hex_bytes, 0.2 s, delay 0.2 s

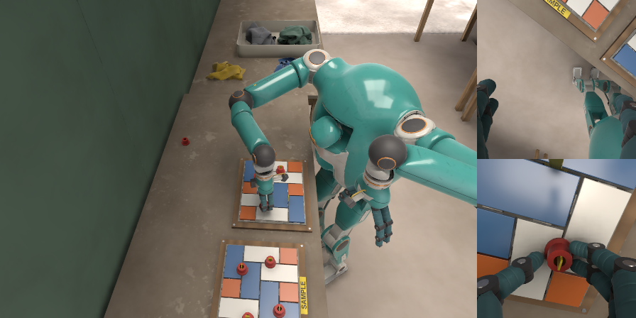R 42 946 690, 0 100 -2, 23 -1 -97, 28, tips 0 -23 145, 12 22 147, -12 22 147. L 279 711 462, 0 100 0, -46 0 89, 126, tips 0 75 145, 12 -74 147, -12 -74 147. Base. Camera 995, -4 72 69, 100 5 0

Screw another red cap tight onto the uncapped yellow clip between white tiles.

7F78027FB7FD7FA30AC78800800800800800800800800800800800800800800800000800800800800800800800800800800800800
